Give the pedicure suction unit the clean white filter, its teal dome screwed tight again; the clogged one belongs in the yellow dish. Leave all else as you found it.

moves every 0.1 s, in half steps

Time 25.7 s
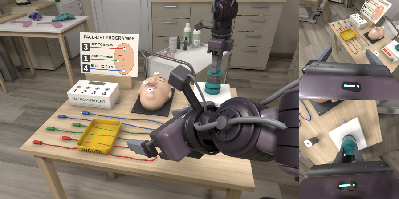C533 R560592440500600500555500584032e625501467 L499572335450555567576492564110e608543283

hold
hold
R504498499500454500500e489466496
R504498501500408500500
R504498499500394500500e486460492
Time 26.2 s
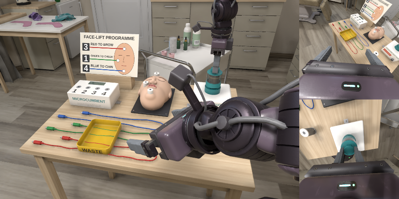C533 R560592441500600500523500597032e624496467 L499572335449555567576492564110e608542283

R504498499500394500500
R504498499500392500500
R504498497500392500500
R504498497500392500500
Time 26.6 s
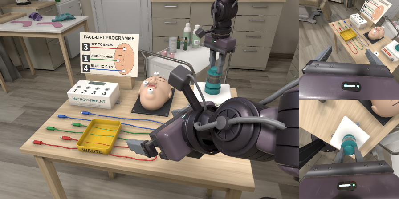C533 R560592441500600500445500584032e622489466 L499572336450555567576492564110e608542283

R504498497500392500500
R504498497500392500500
R506498497500392500500
R506498497500392500500e486468482
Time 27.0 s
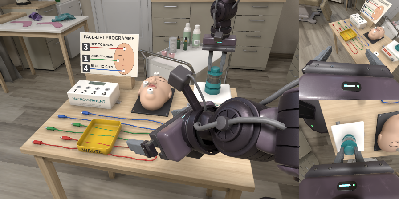C533 R559592441500600500401500516032e620484464 L499572335450555567576492564110e608542283

R505498495500392500500
R505498495500392500500
R507498497500392500500e494488491
R507498497500392500500e497500496
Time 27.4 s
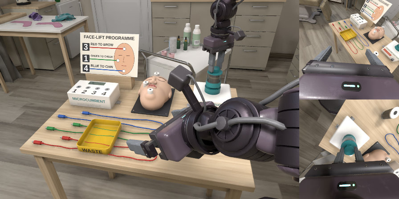C533 R559592441500600500421500439032e618478461 L499572335450555567576492564110e608542283

R507498497500392498500e498506498
R509498496500392498500e498506498
R509498496500392498500e497500496
R510498498500392498500e495500493
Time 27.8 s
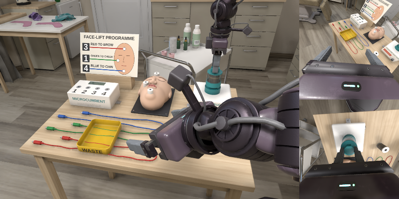C533 R559592441499600500491500400032e618478461 L499572335450555567576492564110e608542283

R510498498500392498500e495506495
R510498498500392498500e495504495
R510498500500392498500e495500493
R508498500500392498500e495500493
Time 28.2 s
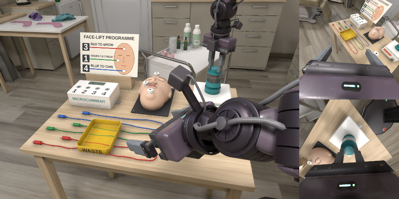C533 R559591440499600500567500426032e618477460 L499572335450555567576492564110e608543283

R508498500502398498500e495504495
R508496500502428498500e498506498
R506496501500462498500
R506496501500486498500
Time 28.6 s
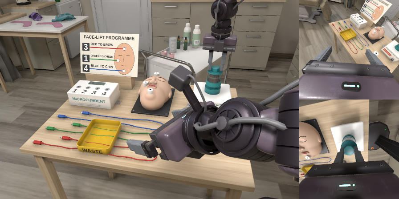C533 R559591441500600500596500473032e618477461 L499572335450555567576492564110e608543283

hold
R506496499
hold
hold
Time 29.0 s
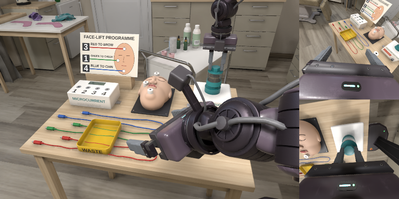C533 R560591441500600500597500474032e618477460 L499572335450555567576492564110e608543283

R504494499 L512500510498502500465
R504488499 L523502524
R504478499 L539504546496504499500
R504468501 L553508563491506498500
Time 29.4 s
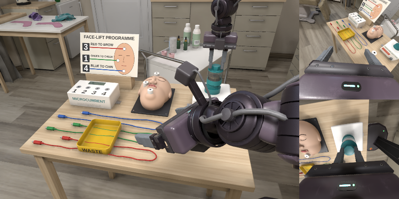C533 R560588440500600500596500474032e618475461 L504573341451557566577493563094e611543284

R504458501 L564512580489508496500
R502450502 L572514590489510496500e522510520
R501448506 L576512591489512498500e521512525
R503450514500498500500 L576512591487512496500e517512523
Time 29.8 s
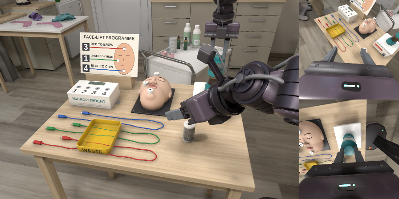C533 R560578441500600500596500474032e621469461 L518576360457563565582496558075e617545288

R504458532500496500500 L577514593487512496500e510512522
R506468554500496500500 L575514594489512496500e509516527
R509482578500494500500 L577514593489512496500e508518531
R510490596500492500500 L577514593489512496500e509520535
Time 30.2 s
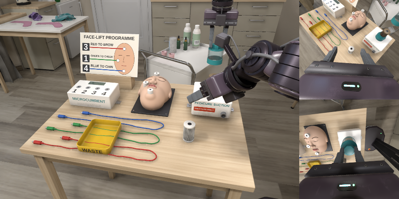C533 R561572452500600500597500477032e625464464 L535580380465570562586499550075e620547294

R509494602500492500500 L577514593491512496500e509518535
R509496602500492500500 L577512593491512496500e477512506
R509496592500494502500 L577512593489512496500e422510474
R508496576500494502500 L576514591491512496500e373514473
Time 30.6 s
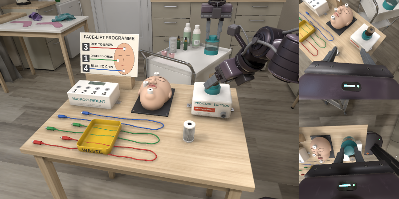C533 R562571475500600500599500483032e629464468 L551583402472576559590500543075e614550295

R504496552 L572516588491512496500e356520503
R502498532502498500500 L561518586491510498500e367524541
R503498514 L542518584495508497500e401526568
R505498503 L523520581497506496500e436524579
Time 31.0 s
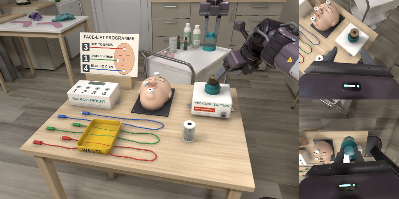C533 R563571483500600500599500485032e630465469 L563587420478581555593500536075e585554301

R506498499500500500500 L505518570e467522575
L494516556e490518563
R504498497 L493510540e500514545
L494506523
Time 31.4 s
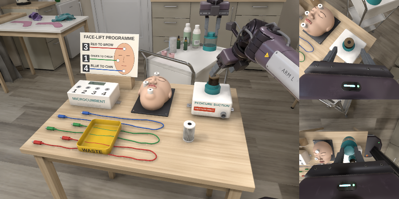C533 R563571483500600500599500485032e630465469 L563591433480581555594500535075e580558314

L498502509
hold
hold
L502500500
L502500500500500500485
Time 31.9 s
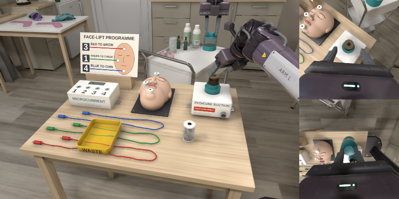C533 R563571483500600500599500485032e630465469 L562591435480581555594500535075e580558315

L500504502
L499508504
L496516511
L495524515
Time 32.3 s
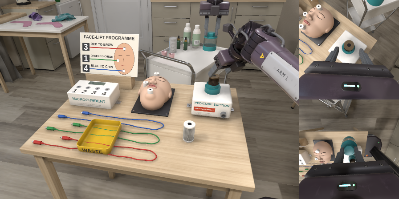C533 R563571483500600500599500485032e630465469 L561593436480581555594500535060e579558316

L493530518500500502500
L492534522
L492532520
L493526518e502504524
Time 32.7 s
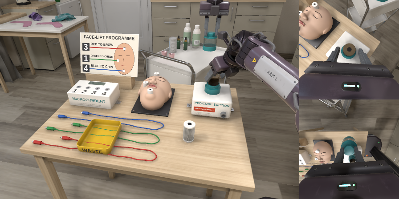C533 R563571483500600500599500485032e630465469 L559601441480581555594500535060e576558320

L496518511
L499510506
L500504502
hold
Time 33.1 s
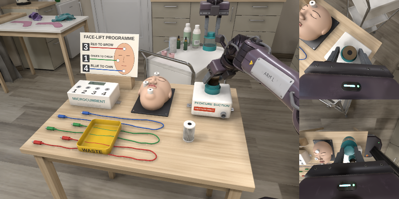C533 R563571483500600500599500485032e630465469 L558604443479581555594500535060e576558322

hold
L502498498498500500460
L504498497498500500460
L502498500500500500460
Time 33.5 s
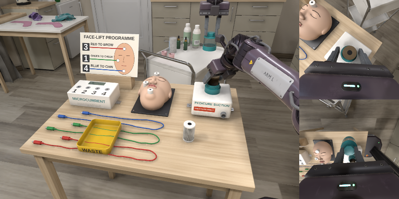C533 R563571483500600500599500485032e630465469 L559604443479581554594501535060e576558323

hold
L502498498500500500460
L502500498500500500460
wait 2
L502500498
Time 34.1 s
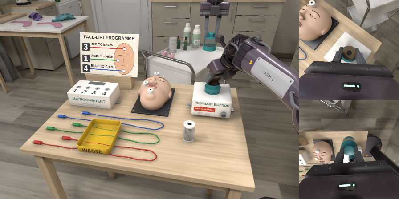C533 R563571483500600500599500485032e630465469 L559604443480581555594500534038e576558323

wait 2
L502496498
L502490498
L502478498
L502466498
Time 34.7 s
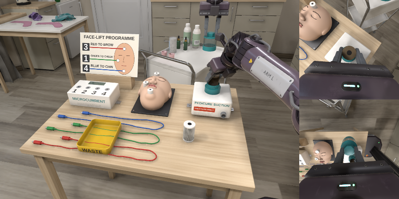C533 R563571483500600500599500485032e630465469 L559602443480581554594500534038e576558323

L502454498
L499444496
L490444492500498502500
L479454486500496502500e523508512
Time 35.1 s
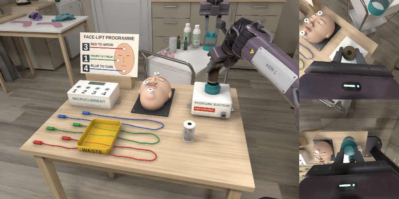C533 R563570483500600500599500485032e630465469 L557591442479581555594501535038e578559323

L459472479500490500500e524508508
L436486471500484500500e515504505
L416494463500480500500e508500500
L404500457500478500500e502500502
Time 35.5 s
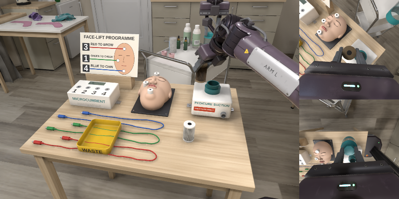C533 R563571483500600500599500485032e630465469 L541588436472581552588500547038e582560323

L400504454500476500500e499500504
L397504452500476500500e493500507
L400500454500476500500e486498511
L400500454500474500500e480498512
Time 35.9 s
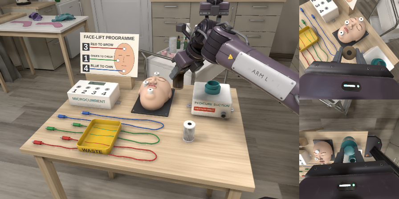C533 R563571483500600500599500485032e630465469 L518589426464581546578500562038e582560324

L400502454500474502500e476496513
L400502454500476502500e472494513
L400500454498476500500e466490515
L400500454498476500500e460488516
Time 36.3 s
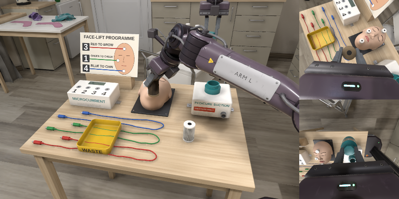C533 R563571483500600500599500485032e630465469 L495590416456581538565500576038e576559326

L402500453500476502500e458488514
L401500451500476502500e454486513
L401500451500476500500e450480516
L402502453500476500500e448476518
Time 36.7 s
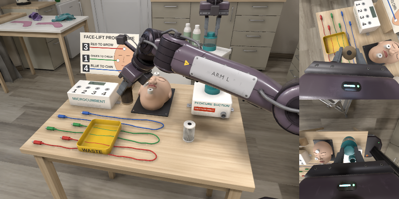C533 R563570483500600500599500485032e630465469 L472591406450582529550500587038e567556329

L411510458500480502500e450476516
L420520462500482502500e452476513
L433536468500488502500e456476514
L448550473500494500500e465476517
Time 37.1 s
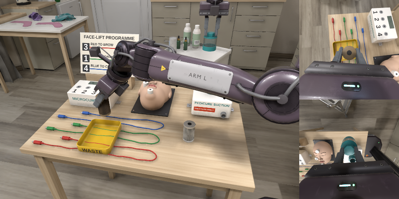C533 R563571483500600500599500485032e630465469 L454598398447581523540500592038e558551332

L461558479e469478518
L473562487498498502500e473482521
L486556492
L495544495
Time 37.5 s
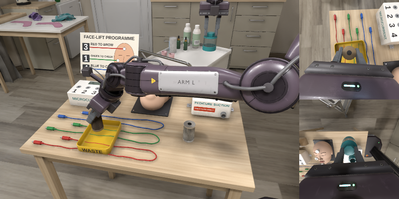C533 R563571483500600500599500485032e630465469 L448611395446581522539501592038e553548335

L500528498e479486510
L504514499e481488506
L504504499
hold
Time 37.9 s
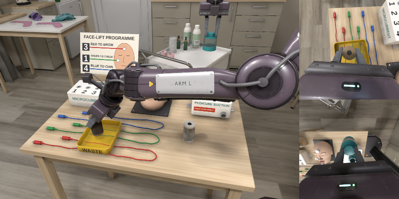C533 R563571483500600500599500485032e630465469 L448614395446581522539501592038e551546335

hold
L504498501
L504502501
L504504499
L504506499
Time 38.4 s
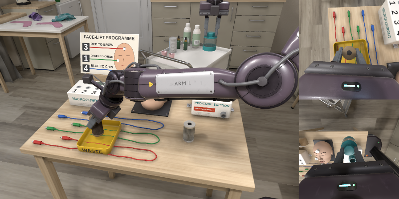C533 R563571483500600500599500485032e630465469 L448615395446581522539501592038e551546335

L506508499502500500500
L506508501
L504508499
L504506499
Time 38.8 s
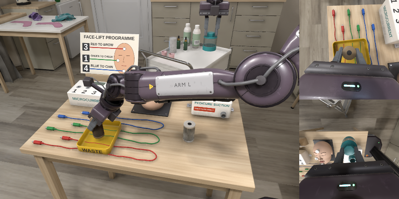C533 R563571483500600500599500485032e630465469 L448618395446581523539500592038e551546336

L504506501
L504506501
L506508499
L504506499
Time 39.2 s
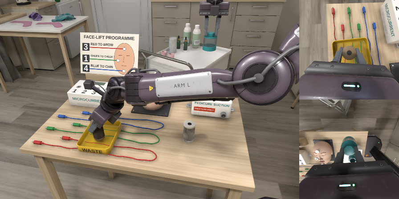C533 R563571483500600500599500485032e630465469 L448620395446581523539500592038e551545337

L504506501
L504506501
L506508499
L504506499
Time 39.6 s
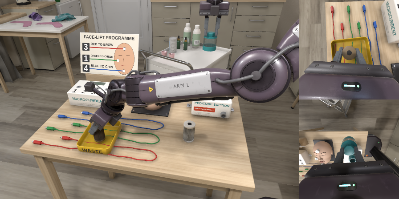C533 R563571483500600500599500485032e630465469 L448623396446581523539500592038e550545338

L504510499500498500520
hold
hold
L504498499
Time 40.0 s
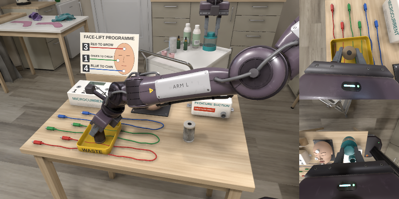C533 R563571483500600500599500485032e630465469 L448624396446581522538500593043e550544340

hold
hold
hold
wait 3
L508494499
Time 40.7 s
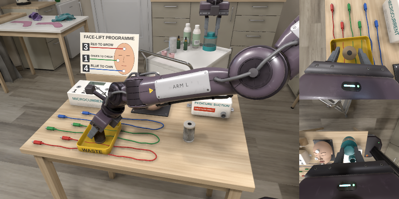C533 R563571483500600500599500485032e630465469 L448624396446581522538500593058e550544340

L508492499
hold
hold
L506496497500500500517
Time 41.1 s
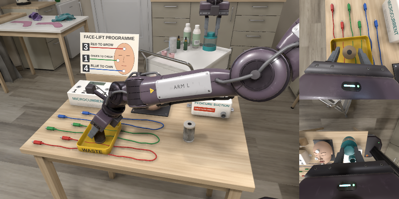C533 R563571483500600500599500485032e630465469 L448624396446581522538500593058e550545339

L508490499
L509480496
L513466495
L519454492
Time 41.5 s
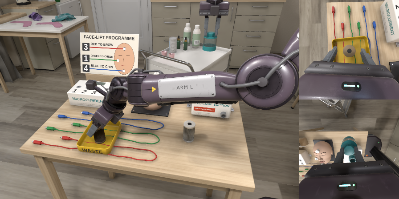C533 R563571483500600500599500485032e630465469 L450619395446581522538500593075e552547335

L529448492500502500500e521516474
L539446493500504500500
L558454495500510498500
L575466496498514498500
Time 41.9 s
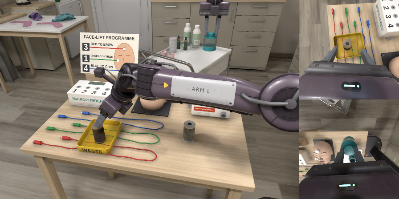C533 R563571483500600500599500485032e630465469 L460608393448582525543500590075e559551326

L591480499498516498500
L604488501497520496500e554522463
L610490502497522494500e557520469
L610492502499522496500e557514467
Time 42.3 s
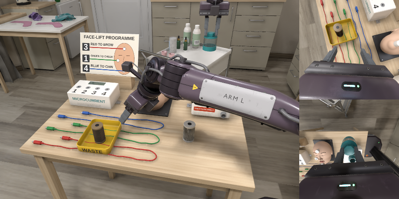C533 R563571483500600500599500485032e630465469 L482605393454583530556501583075e571556316

L608496502499520496500e553508466
L608500500497518496500e551504466
L600504500500514498500e546498465
L594512501500508498500e540494462
